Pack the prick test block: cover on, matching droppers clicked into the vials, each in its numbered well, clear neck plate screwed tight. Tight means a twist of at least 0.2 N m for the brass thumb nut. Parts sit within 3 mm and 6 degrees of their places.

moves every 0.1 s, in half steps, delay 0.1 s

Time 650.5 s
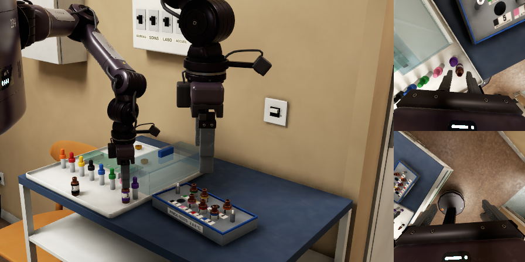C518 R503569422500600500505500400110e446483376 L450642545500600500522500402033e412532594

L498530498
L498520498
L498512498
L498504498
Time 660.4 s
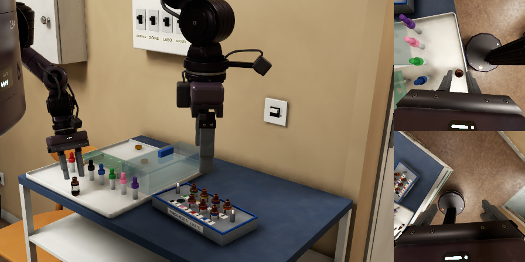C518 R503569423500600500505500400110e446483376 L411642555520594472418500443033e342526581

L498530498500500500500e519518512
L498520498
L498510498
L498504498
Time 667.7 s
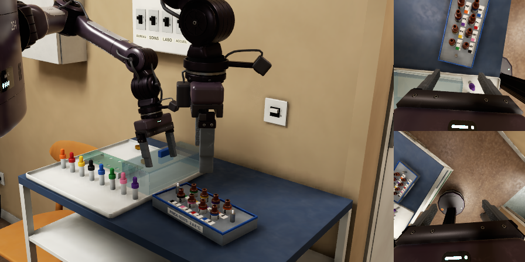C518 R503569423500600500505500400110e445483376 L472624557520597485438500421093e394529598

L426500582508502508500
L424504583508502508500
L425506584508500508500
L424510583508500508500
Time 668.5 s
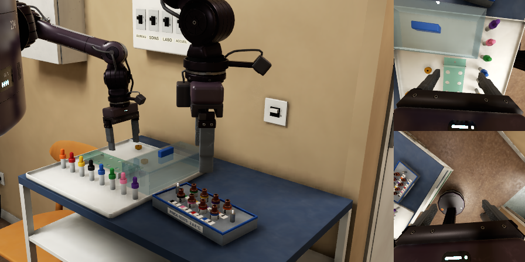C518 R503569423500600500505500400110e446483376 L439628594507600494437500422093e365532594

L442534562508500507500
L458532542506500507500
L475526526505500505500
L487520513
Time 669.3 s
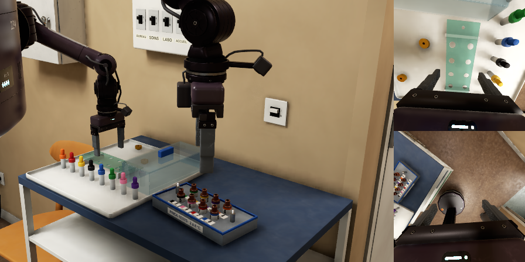C518 R503569422500600500505500400110e446483376 L427639608500600500437500422093e365531594

L498498498500500500500
hold
hold
L497514497
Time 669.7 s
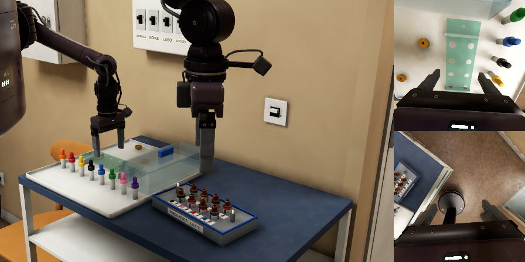C518 R503569423500600500505500400110e446483376 L427639608500600500437500422093e365532594

L500532498
L500538498
L500536498e537494510
L498528498e533490509
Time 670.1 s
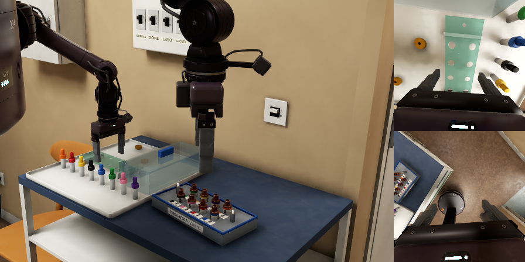C518 R503569423500600500505500400110e446483376 L428646608500600500437500422093e371531595

L498516498e522490505
L497506497
hold
hold
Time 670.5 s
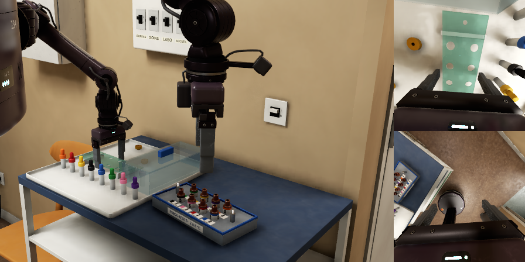C518 R503569422500600500505500400110e446483376 L427650608500600500437500422093e374530596

L498498498500500500460
L500498498500500500460
L500498498500500500460
hold
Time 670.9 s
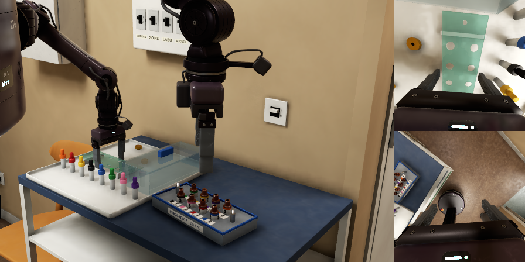C518 R503569423500600500505500400110e446483376 L428650608500600500437500422093e374530596

hold
hold
hold
L498498498500500500460
L498498498500500500490
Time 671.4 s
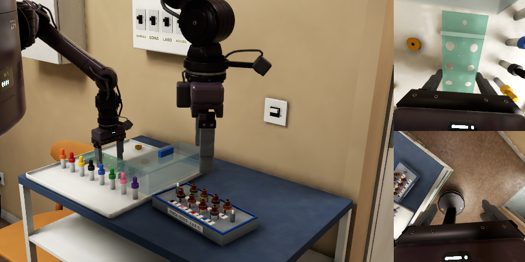C518 R503569422500600500505500400110e446483376 L428650608500600500437500422079e374530596

L498498498502500500490
L498498498502500500490
L497498497500500500500
hold
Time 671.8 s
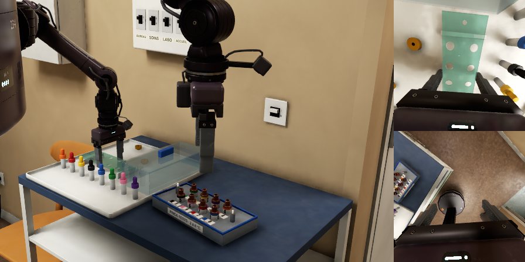C518 R503569422500600500505500400110e446483376 L427650608500600500437500422079e373530596

hold
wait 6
L500478498
L500456498
L497438497
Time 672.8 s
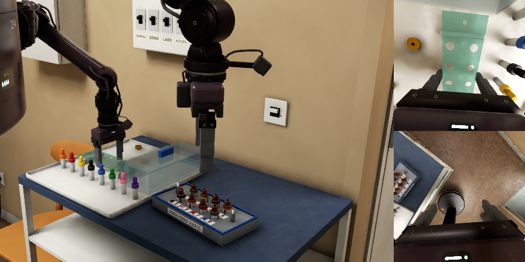C518 R503569423500600500505500400110e446483376 L428646608500600500437500422079e370529595

L499428494
L508426488
L520430477500502500500e493506497
L543444454500504500500e520508506
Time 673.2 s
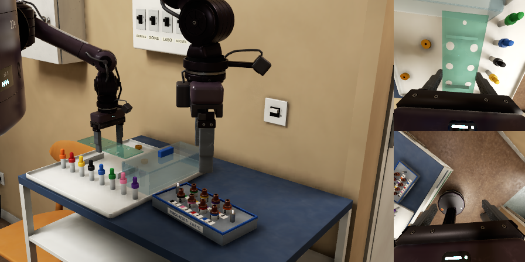C518 R503569422500600500505500400110e446483376 L429632606500600500437500422079e364529593

L563458433500504500500e546504514
L571470425500504500500e566498518
L572478420500504500500e577500516
L572486418
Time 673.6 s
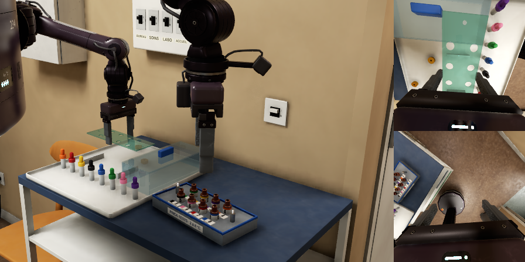C518 R503569423500600500505500400110e446483376 L443624592500600500435500424079e376529597

L572492420498504500500
L572496418498504500500
L572498420500504498500
L574500420
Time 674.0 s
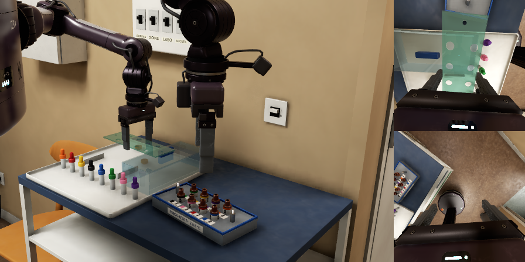C518 R503569423500600500505500400110e446483376 L460623575500600500433500426079e397528597

L574502420500504500500
L574504418500504500500e610494469
L572508418
L573510422500504498500
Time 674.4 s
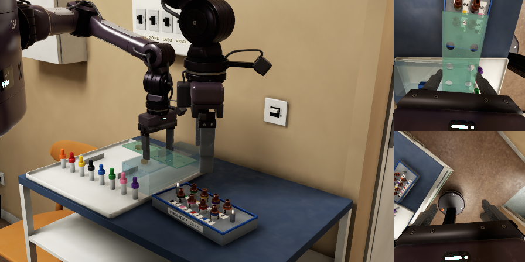C518 R503569423500600500505500400110e445483376 L477624558500600500431500428079e420528591

L570514421
L570516421500504498500
L571520423
L564524430500504500500
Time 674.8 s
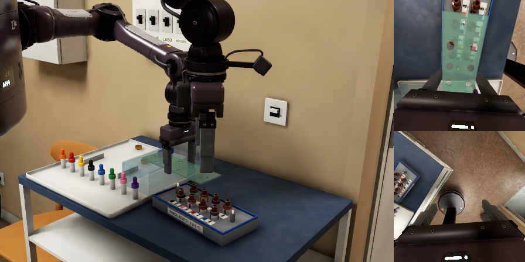C518 R503569422500600500505500400110e445483376 L493628541500600500429500430079e440531578

L556526438
L541524454500502498500e547510442
L524518470500502498500e532508458
L511514487502502498500
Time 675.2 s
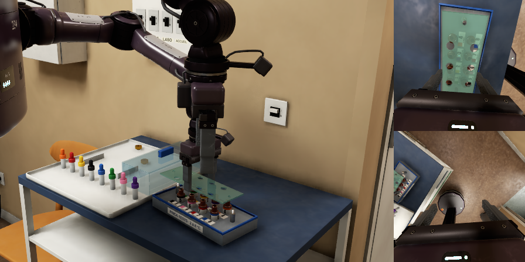C518 R503569422500600500505500400110e445483376 L505634529500600500428499431079e450533566

L505512495
L500508498
L498506498
hold
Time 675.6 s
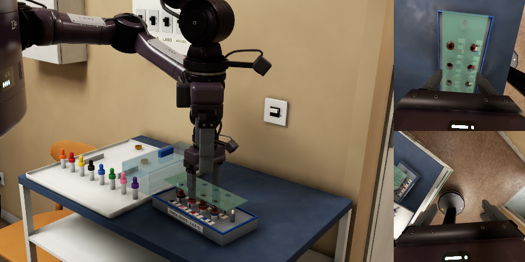C518 R503569422500600500505500400110e445483376 L506637527500600500427500431079e451535565

hold
hold
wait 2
L498498500
L497498503
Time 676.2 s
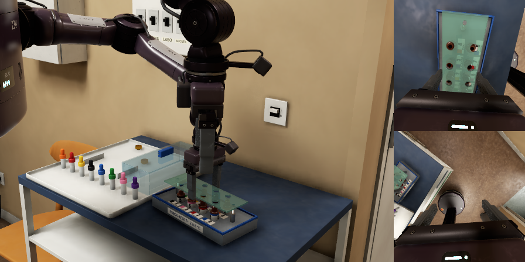C518 R503569422500600500505500400110e445483376 L506637527500600500427500431079e451535565

hold
hold
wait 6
L498502500498502500500
L498506500
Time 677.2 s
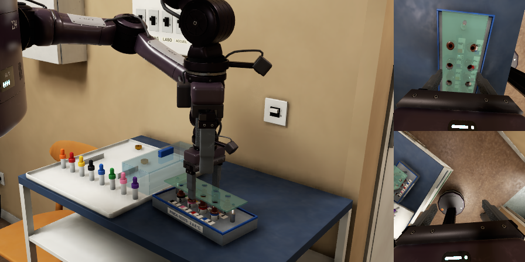C518 R503569422500600500505500400110e445483376 L506637527500600500427500432079e451535565

L496510501
L498510500
L498508500
L496508499
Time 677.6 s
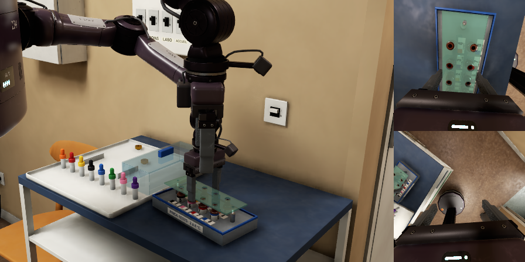C518 R503569422500600500505500400110e445483376 L507640528500600499427500432079e451536564

L496508499
L498508500
L498508500
L496508499
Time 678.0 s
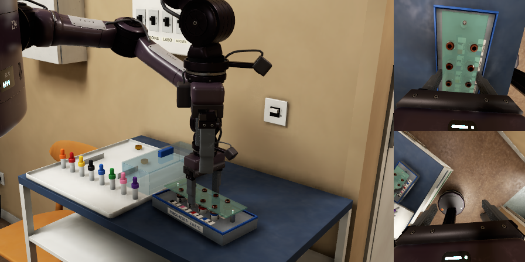C518 R503569422500600500505500400110e445483376 L506642528500600499427500432079e451538564

hold
L498500500
L498500500
hold
L498500500500500500512
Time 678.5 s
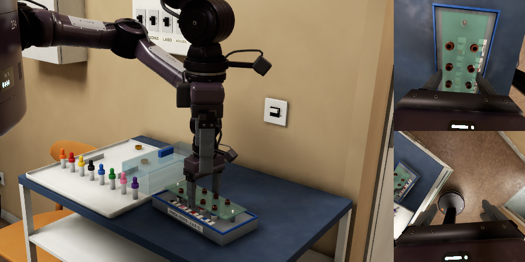C518 R503569422500600500505500400110e445483376 L506643528500600500427500432079e451538564

hold
hold
hold
hold
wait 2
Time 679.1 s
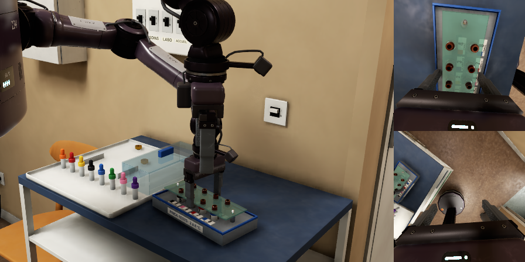C518 R503569422500600500505500400110e445483376 L506643528500600500427500432091e451538563

hold
L496478501500500498460
L492458508500498498460
L479448533500498500460
L464446559500498502500
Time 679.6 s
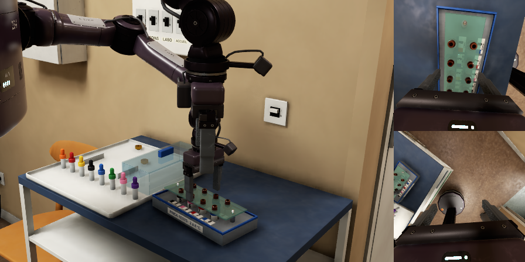C518 R503569422500600500505500400110e445483376 L505636531501600500427500431086e448534569

L454450580500496500460e452468560
L450462589500496500466
L447472592500496502500
L447476592500496502500
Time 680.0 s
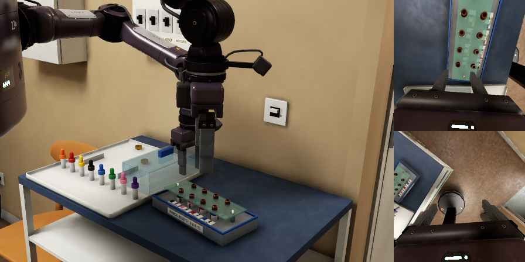C518 R503569423500600500505500400110e445483376 L493626552500600500430500429038e434529583

L447480594500496500500
L445486594
L445490594500496500500
L447492594
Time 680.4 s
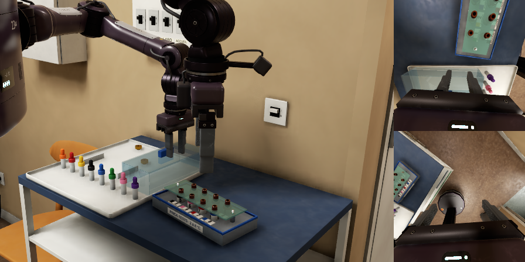C518 R503569422500600500505500400110e445483376 L482624571500600499431500427038e416528593

L447496594500496500500
L445502594
L445506594502496502500
L447510592
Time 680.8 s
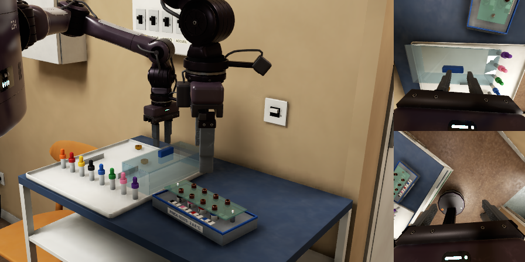C518 R503569423500600500505500400110e445483376 L471624592500600499433500426038e402528597

L448518589500496500500
L450528587500496500500
L452538580502496500500
L459546566502496500500
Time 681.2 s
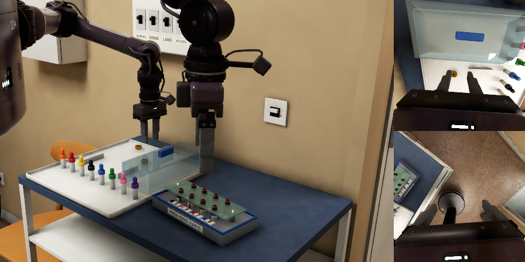C518 R503569423500600500505500400110e445483376 L460631612500600499435500424038e394529598

L473544543
L486536521
L494526510
L494518501500498500500e516498500
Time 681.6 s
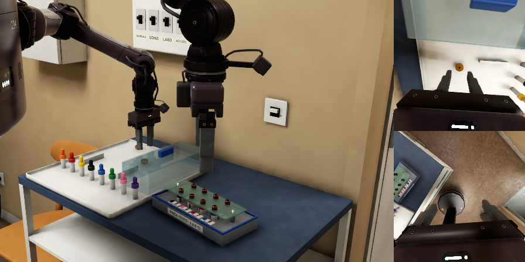C518 R503569422500600500505500400110e445483376 L456640619500600500436500423038e396531597

L498510498
L500504498
hold
hold
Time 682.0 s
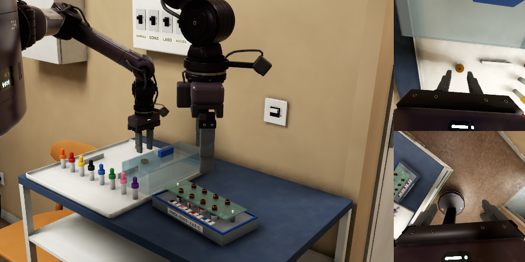C518 R503569423500600500505500400110e445483376 L456642619500600500437500423038e397530597

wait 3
L499498496
L499498494
hold
hold
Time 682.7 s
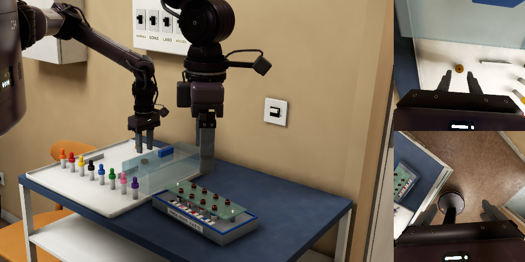C518 R503569423500600500505500400110e445483376 L456642618500600500437500423038e397530597

hold
L498508498
L498522498
L498530498
L498532498
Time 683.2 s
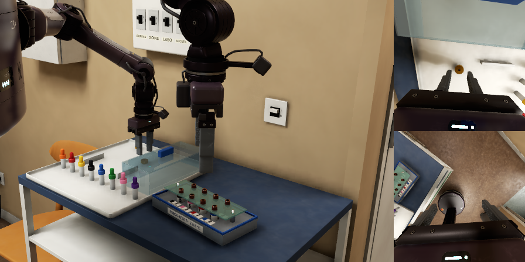C518 R503569422500600500505500400110e445483376 L456645618500600499436500423038e400531597

L495532497
L495526497
L498516498
L500508498
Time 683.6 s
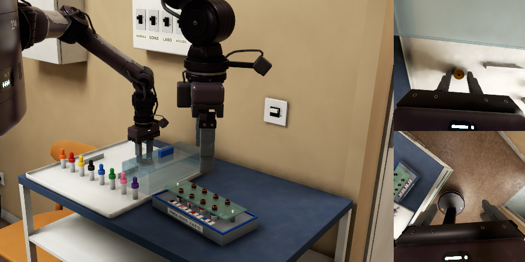C518 R503569423500600500505500400110e445483376 L456652618500600499436499423038e403533596

L498504498
hold
hold
L499496496502500500462
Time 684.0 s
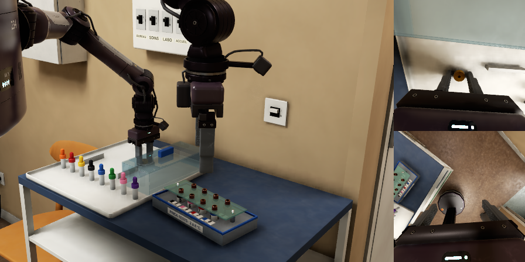C518 R503569423500600500505500400110e445483376 L456653618500600500437500423038e404534596

hold
hold
hold
hold
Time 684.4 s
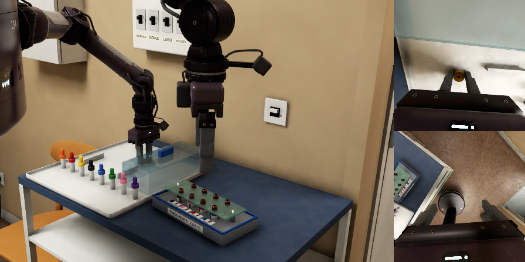C518 R503569422500600500505500400110e445483376 L456653618500600500437500423025e403533596

hold
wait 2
L498478498
L498456498500498500500
L501430487498494500500
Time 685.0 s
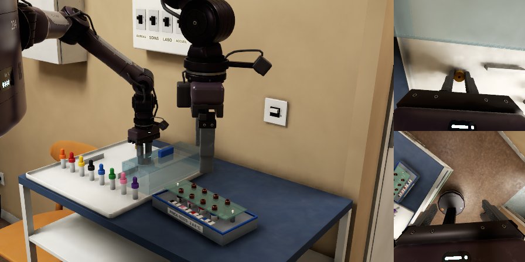C518 R503569423500600500505500400110e445483376 L456650618500600500437500423025e401532597

L509412475500490500500
L523410456500484500500
L534420439500482500500
L543436425500482502500
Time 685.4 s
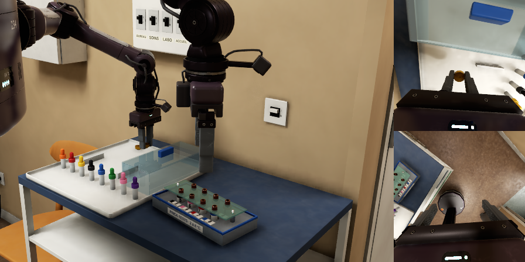C518 R503569423500600500505500400110e445483376 L460632612501600500444501417024e394529598

L549450417498480502500
L552462413498480500500
L553470408500480500500e557490491
L553478406500480500500e567490487
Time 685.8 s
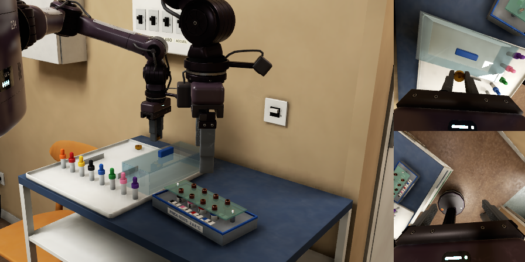C518 R503569422500600500505500400110e446483376 L471623594500600500457500410024e403528596

L553484406500482500500e572490482
L553490406500482500500
L555492408500482498500
L553498408498482498500
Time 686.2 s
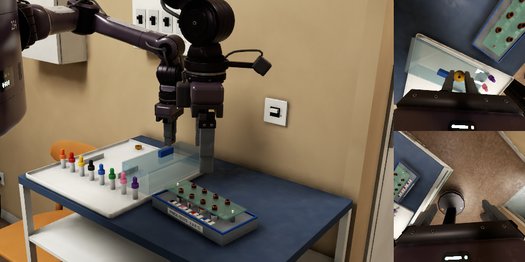C518 R503569422500600500505500400110e445483376 L484620574500600500471500404024e419526592

L553502406498482500500
L553504406500482500500
L555506406500482500500e583506442
L553508406500482500500e582498435
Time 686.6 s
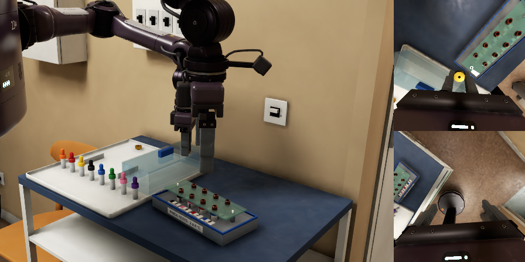C518 R503569423500600500505500400110e445483376 L496621554500600500485500401024e435528582

L553510406500480498500e574492428
L553514408500480498500
L552516411500482500500
L552520411500482498500
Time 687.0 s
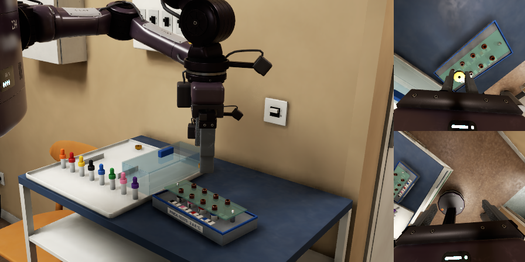C518 R503569422500600500505500400110e445483376 L509624533499600500500500400024e451529566

L552524413500480498500
L546526420500480500500
L540524430500482498500
L528522449502486498500
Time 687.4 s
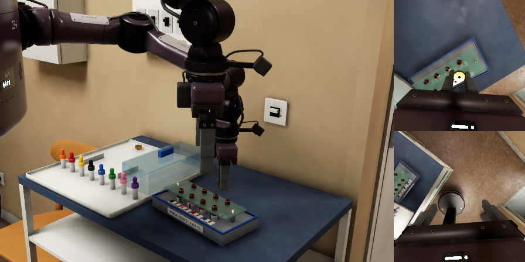C518 R503569422500600500505500400110e445483376 L521630515499600499514500401024e460535546

L515518468502488498500
L508512482500492498500
L503508493500494500500
L498506498500496500500
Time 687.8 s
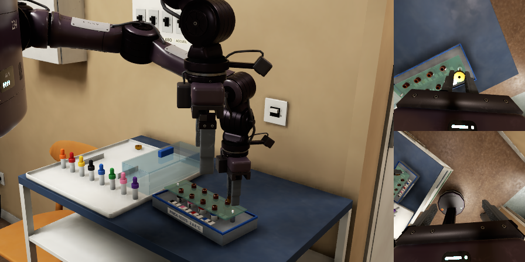C518 R503569422500600500505500400110e445483376 L525634508500600500523500403024e462538538

L498504498
L498502500500498500500
hold
L494498501
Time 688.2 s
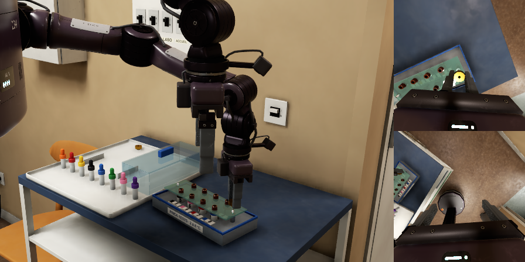C518 R503569422500600500505500400110e445483376 L525635507500600500525500403024e462539536

hold
hold
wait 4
L495502503
L493508506
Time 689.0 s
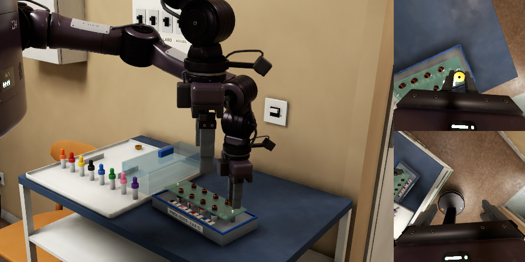C518 R503569422500600500505500400110e445483376 L525635507500600500524500403024e462539537

L493510506
L495510503
L496510501
L496508501
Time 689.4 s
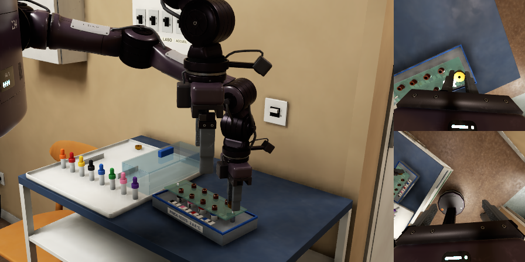C518 R503569422500600500505500400110e445483376 L525638508500600500524500403024e462540536

L496504501
hold
hold
L494498501500544498500e506490490
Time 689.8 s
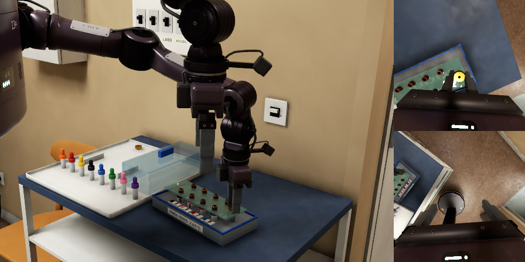C518 R503569422500600500505500400110e445483376 L525639508500600500524500403024e462541536

L494498501500588498500
L494498499500602500500
L494498499502604500500
L494498499502604500500e504480483
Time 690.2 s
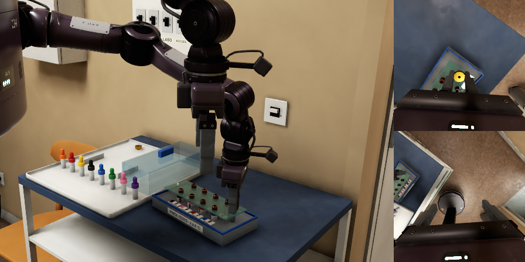C518 R503569422500600500505500400110e445483376 L525639508500600500446500416024e462536536

L494498499502604500500
L494498499502604500500
L494498501502604500500e499500488
L492498502500602500500e501510494
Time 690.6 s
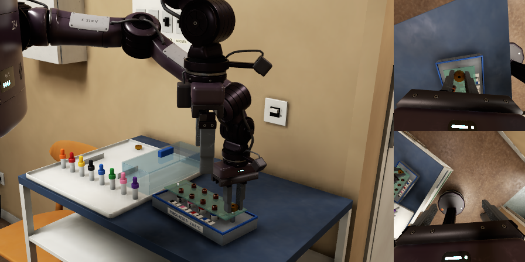C518 R503569422500600500505500400110e445483376 L525639508500600500404500471024e463533534

L492498502500602500500e501508494
L492498502500602500500e502502489
L492498502500604500500e498506492
L492498502500604500500e498508492
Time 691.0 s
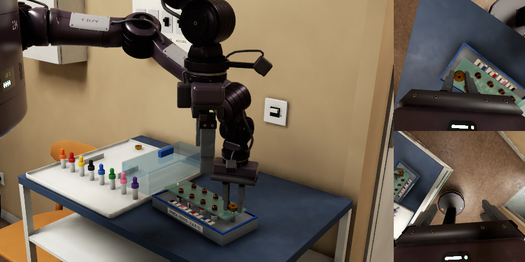C518 R503569422500600500505500400110e445483376 L525639508500600500412500547024e463533535

L492498502500602500500e500504492
L492498502500602500500e498504492
L492498502500604500500e500508492
L493498504500604500500e500506492
